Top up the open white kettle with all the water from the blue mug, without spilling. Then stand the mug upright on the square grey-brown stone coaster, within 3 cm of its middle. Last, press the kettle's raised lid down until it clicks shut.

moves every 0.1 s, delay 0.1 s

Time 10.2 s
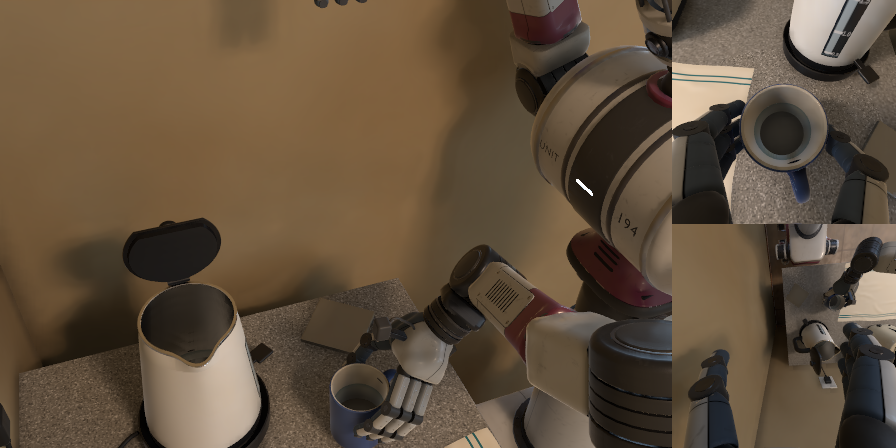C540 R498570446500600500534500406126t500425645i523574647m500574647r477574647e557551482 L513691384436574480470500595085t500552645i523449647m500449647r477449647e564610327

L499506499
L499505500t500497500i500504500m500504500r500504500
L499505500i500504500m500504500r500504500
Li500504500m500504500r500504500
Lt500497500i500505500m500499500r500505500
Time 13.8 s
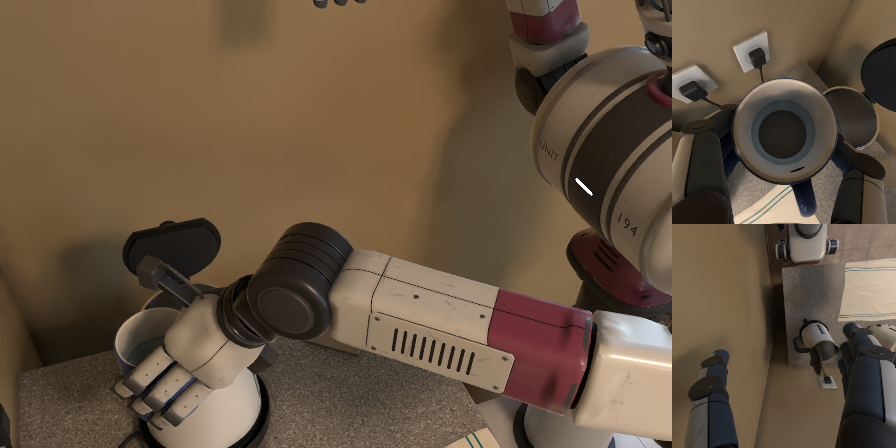C540 R498570446500600500534500406126t500425645i523574647m500574647r477574647e557550482 L459639357437575523534499594070t500544645i523461647m500456647r477459646e572601322

L501499500
hold
hold
Le498512496
Le497520494
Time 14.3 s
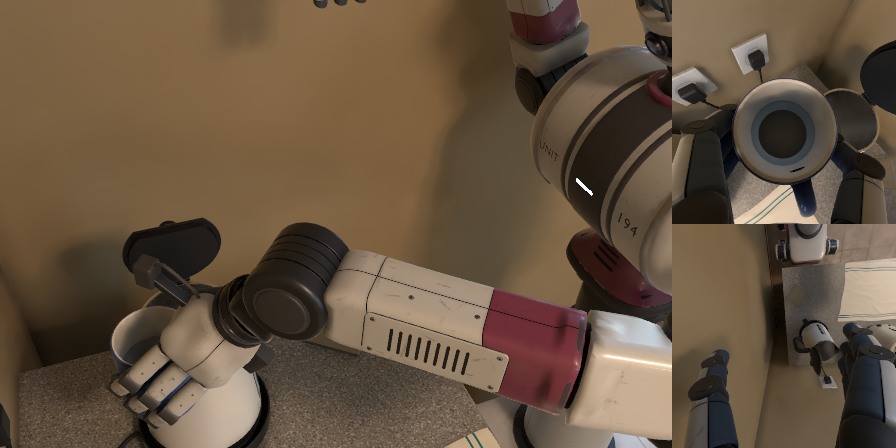C540 R498570446500600500534500406126t500425645i523574647m500574647r477574647e557550482 L458639357437574523534500594070t500544645i523461647m500456647r477459646e571602322

Le497522496
Le495521497
Le495522498
L501499503498500500500
L500497506496500501500
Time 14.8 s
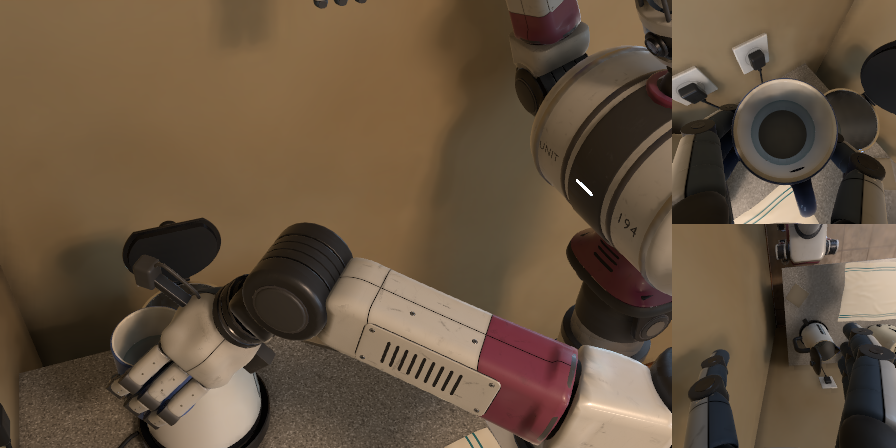C540 R498569446500600500534500406126t500425645i523574647m500574647r477574647e557550482 L459639357437574523534500594070t500544645i523461647m500456647r477459646e569613320

L500494511492500501500
L501492515489500500500
L501491518486500500500
L501491520484500500500
L501491520483500500500
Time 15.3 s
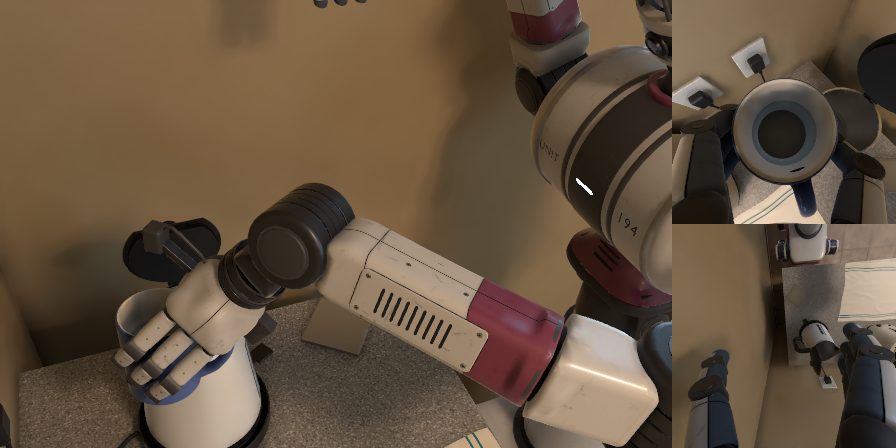C540 R498570446500600500534500406126t500425645i523574647m500574647r477574647e557550482 L459637363436576511534515593070t500544645i523461647m500456647r477459646e567607325

L502494518482500500500
L501496515482500500500
L501497512482500500500
L501499508482500500500e492493518
L501500503483500500500e494496514
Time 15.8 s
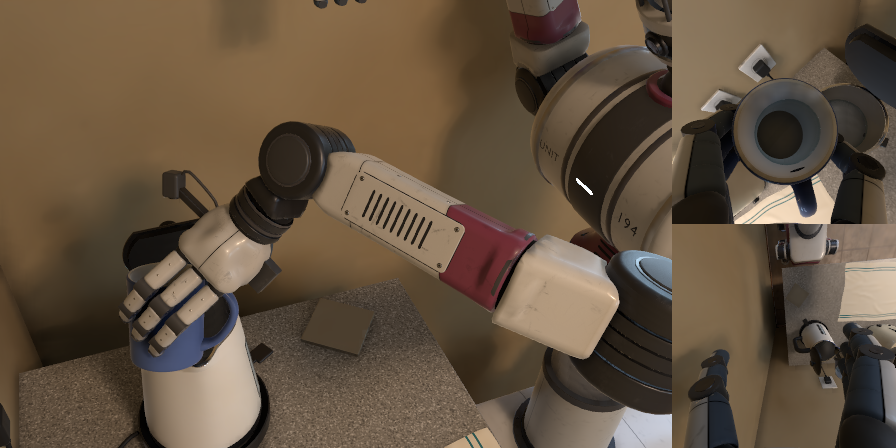C540 R498570446500600500534500406126t500425645i523574647m500574647r477574647e557550482 L459634371436575486534544583070t500544645i523461647m500456647r477459646e562598336

L500501501484500501500
L500502500484500500500
L501501501485500500500
L501500501485500500500
L501498500485500500500
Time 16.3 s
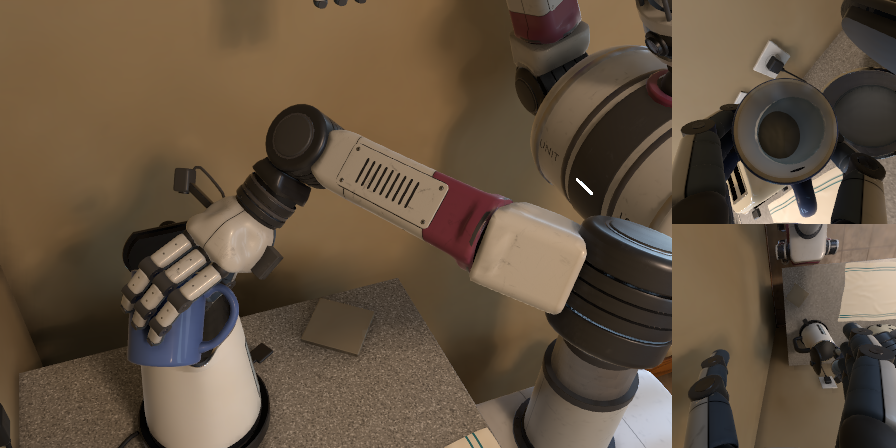C540 R498570446500600500534500406126t500425645i523574647m500574647r477574647e557550482 L459635371435566462533569564070t500544645i523461647m500457647r477459646e559595345

L501497501485500500500
L501494502485500501500
L501493503485500500500
L501490504485500500500
L500488503485500500500
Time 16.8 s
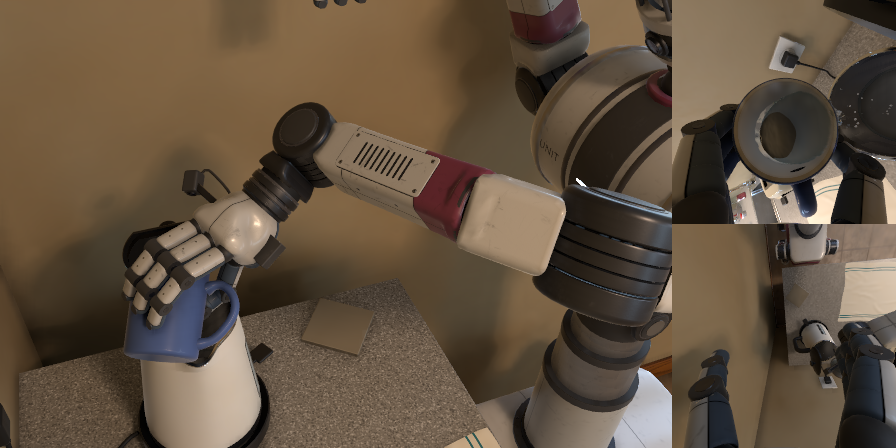C540 R498570446500600500534500406126t500425645i523574647m500574647r477574647e557550482 L459633371434554447532583545070t500544645i523461647m500457647r477459646e558593351

L500487504485500500500
L501486504485500500500
L501485504485500501500
L501486504485500501500
L501486505486499500500
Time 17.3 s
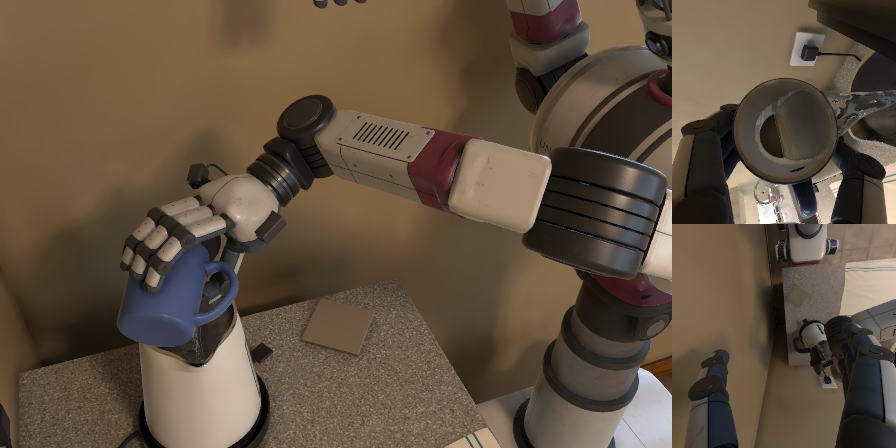C540 R498570446500600500534500406126t500425645i523574647m500574647r477574647e557550482 L459626373434537435531593520070t500544645i523461647m500457647r477459646e557590360

L500485505486500500500
L500486506485500500500
L501486505485500500500
L501487506486500500500
L500489505486500500500
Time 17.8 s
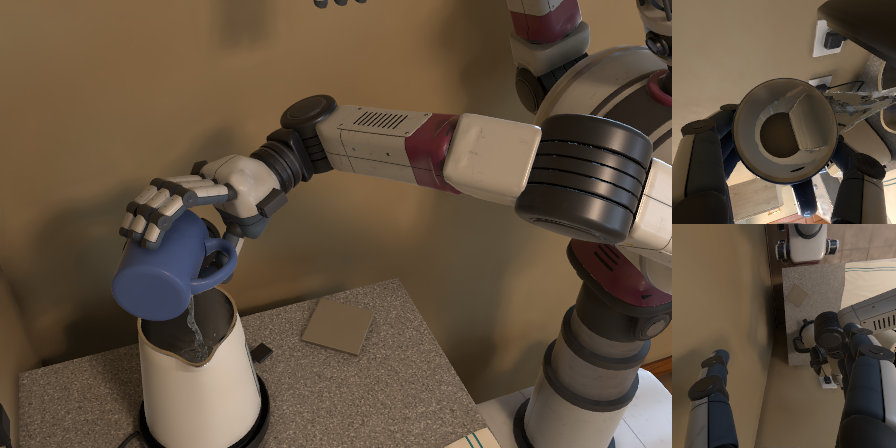C540 R498570446500600500534500406126t500425645i523574647m500574647r477574647e557550482 L459619375434518427531595495070t500544645i523461647m500457647r477459646e557588369

L500492504489500501500
L500494504492500501500
L501497502495500500500
hold
L500499500
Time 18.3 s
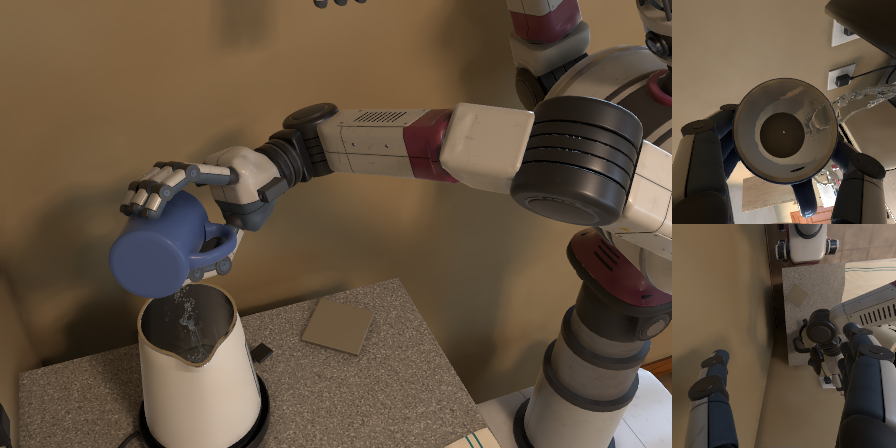C540 R498570446500600500534500406126t500425645i523574647m500574647r477574647e557550482 L459615377434504425530593478070t500544645i523461647m500457647r477459646e557587374

hold
hold
hold
hold
hold
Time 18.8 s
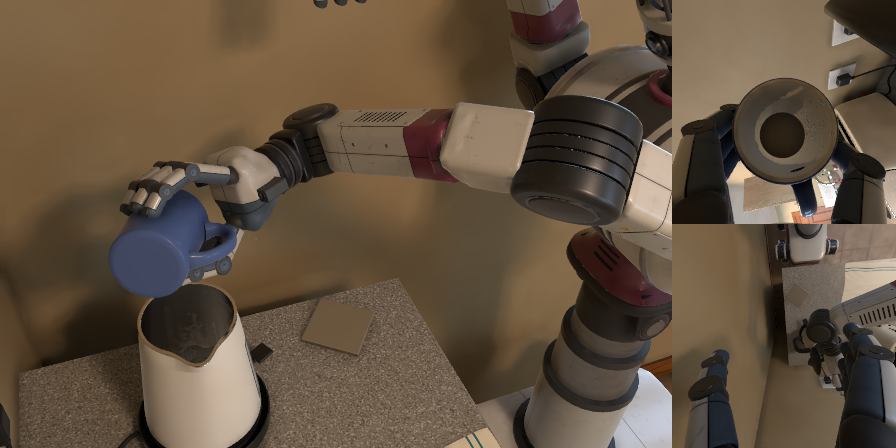C540 R498570446500600500534500406126t500425645i523574647m500574647r477574647e557550482 L459615377434503425530593478070t500544645i523461647m500457647r477459646e556587374

hold
hold
hold
hold
hold
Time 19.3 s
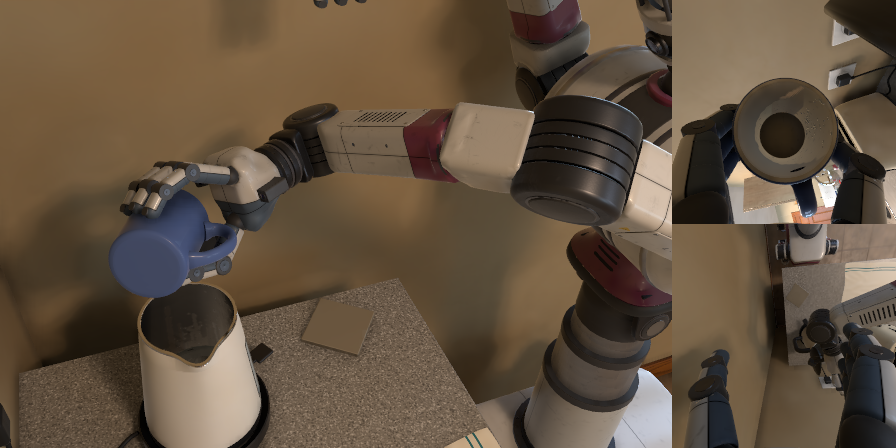C540 R498570446500600500534500406126t500425645i523574647m500574647r477574647e557550482 L459615377434503425530593478070t500544645i523461647m500457647r477459646e557587374

hold
hold
hold
hold
hold
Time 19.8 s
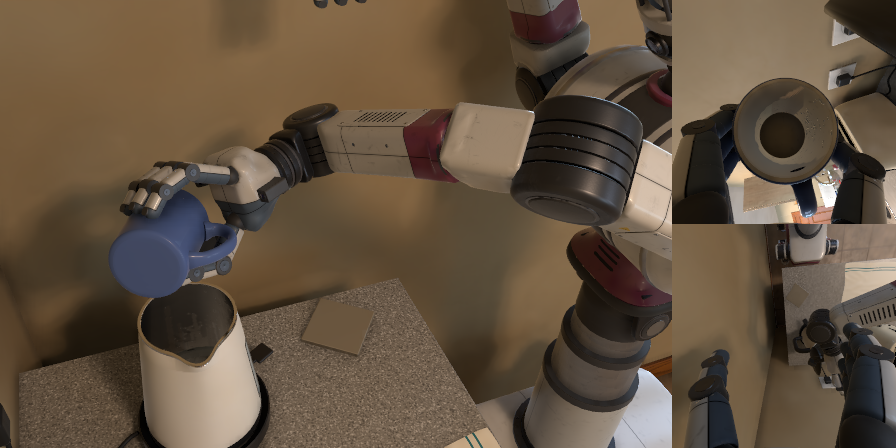C540 R498570446500600500534500406126t500425645i523574647m500574647r477574647e557550482 L459615377434503425530593478070t500544645i523461647m500457647r477459646e557587374

hold
hold
hold
hold
hold
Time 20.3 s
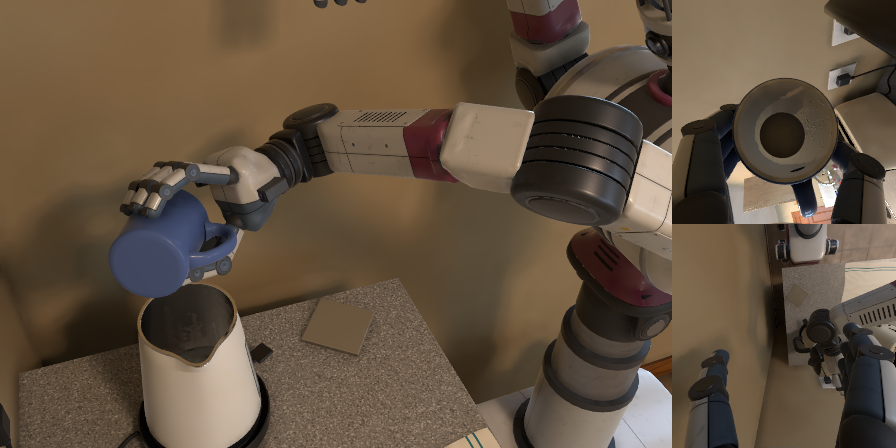C540 R498570446500600500534500406126t500425645i523574647m500574647r477574647e557550482 L459615377434503425530593478070t500544645i523461647m500457647r477459646e557587374

hold
L505497502502500500500
L511495504506500500500
L519500508510500500500
L526509511513500499500e506493485
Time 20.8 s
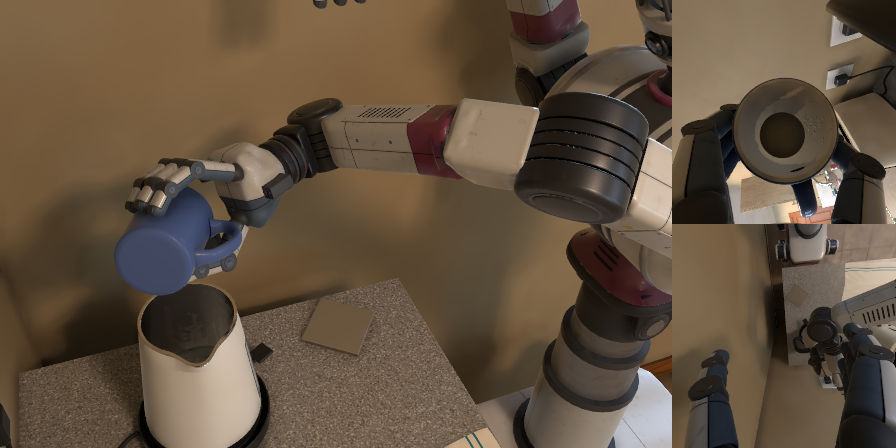C540 R498570446500600500534500406126t500425645i523574647m500574647r477574647e557550482 L461614378434506425530594481070t500544645i523461647m500457647r477459646e558585373

L529515512516500499500
L528519512518500499500
L527520513518500499500
L526520514518500499500
L525520514519500499500
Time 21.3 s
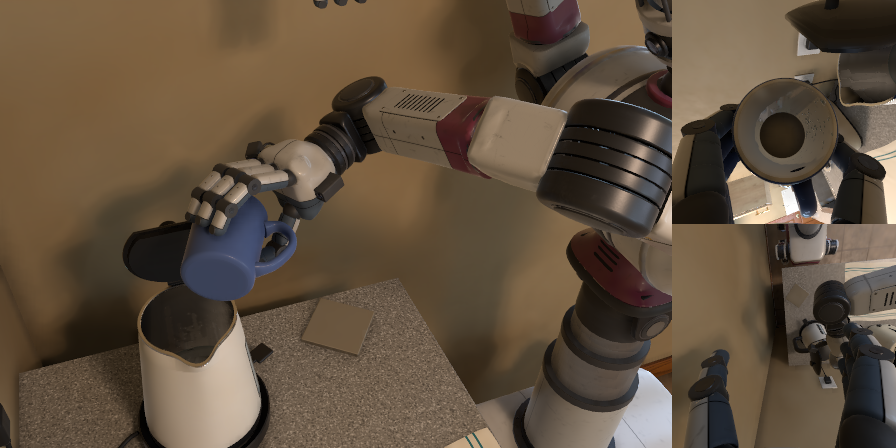C540 R498570446500600500534500406126t500425645i523574647m500574647r477574647e557550482 L477623385433531432532594511070t500544645i523461647m500457647r477459646e561583362

L523520514519500499500
L522520514519500499500
L520521515519500498500
L519520516519500498500
L518520517519500499500
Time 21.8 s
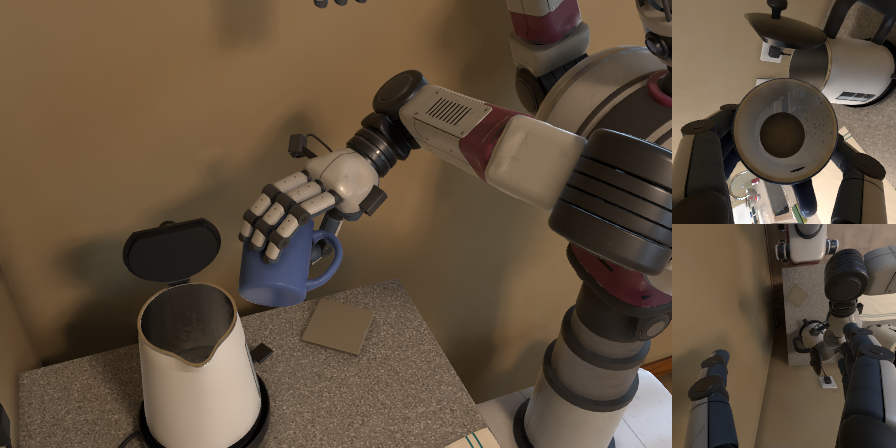C540 R498570446500600500534500406126t500425645i523574647m500574647r477574647e557550482 L489635393434553447534584542070t500544645i523461647m500457647r477459646e561586353

L517520517518500499500
L516520518518500499500e497516484
L514520519518501499500
L513520519519501499500
L512520520519500499500
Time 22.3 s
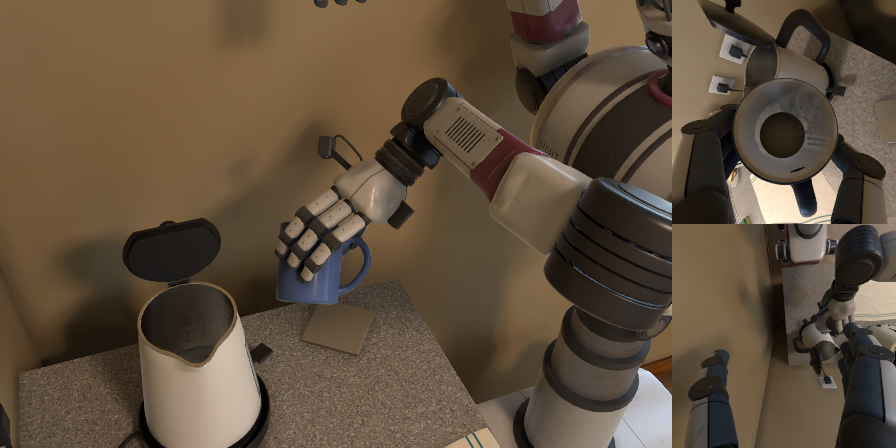C540 R498569446500600500534500406126t500425645i523574647m500574647r477574647e557550482 L497645402435568466536567565070t500544645i523461647m500457647r477459646e560592347

L511521521518500499500
L509522522518501499500
L508522522518501499500
L508523522519501499500
L507525523519501499500e495532492
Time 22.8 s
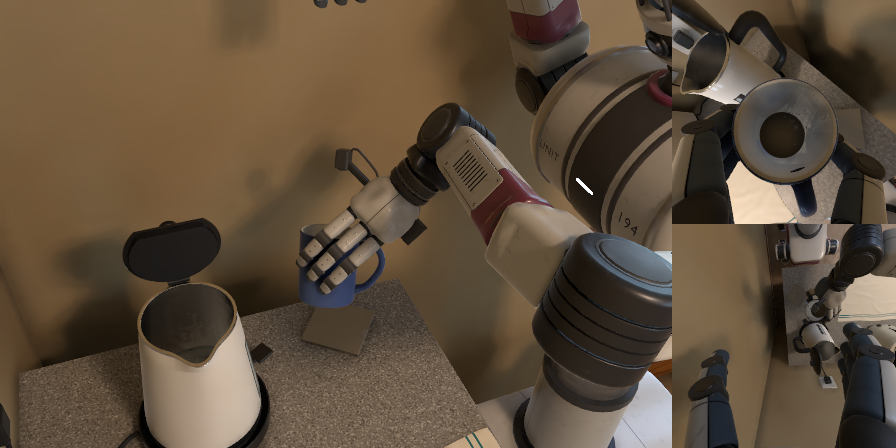C540 R498570446500600500534500406126t500425645i523574647m500574647r477574647e557550482 L503658415436577494537537585070t500544645i523461647m500456647r477459646e557605341

L506528523518500499500
L505531521518500499500
L504534518518501499500
L504537514517501499500
L503536510511501500500
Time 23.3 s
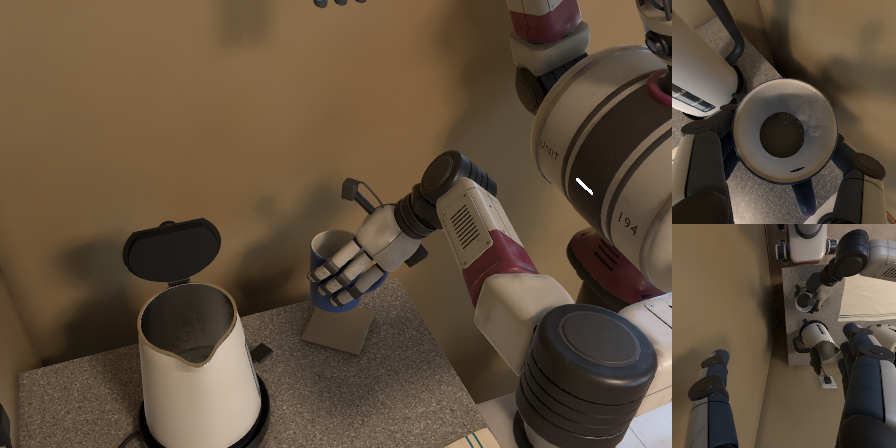C540 R498570446500600500534500406126t500425645i523574647m500574647r477574647e557550482 L505675427438576521539506592070t500544645i523461647m500456647r477459646e556625336

L502533506e500529500
L501526503
L500519501
L500513500
L501510500
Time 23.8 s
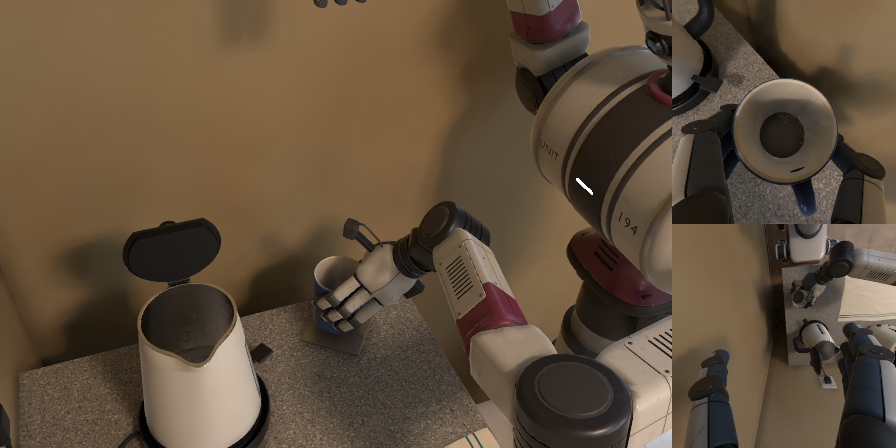C540 R498569446500600500534500406126t500425645i523574647m500574647r477574647e557550482 L506688429438574526539500592070t500544645i523461647m500456647r477459646e556634336

L501508500
L500506500
L500503500
hold
hold
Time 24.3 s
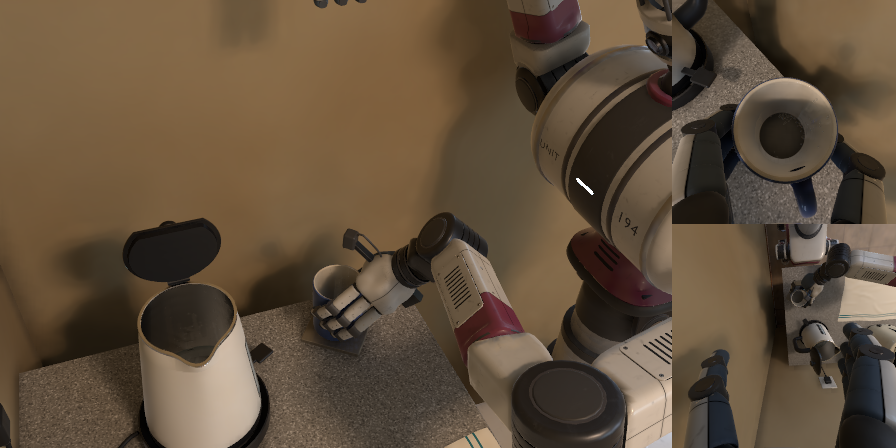C540 R498569446500600500534500406126t500425645i523574647m500574647r477574647e557550482 L506692429438574526539500592070t500544645i523461647m500456647r477459646e556636337

hold
L500501500t500480497i500511499m500511499r500511499
Lt500499500i500501500m500500501r500500501
Lt500501500i500499500m500498500r500499500
Lt500502500i500497500m500497500r500497500
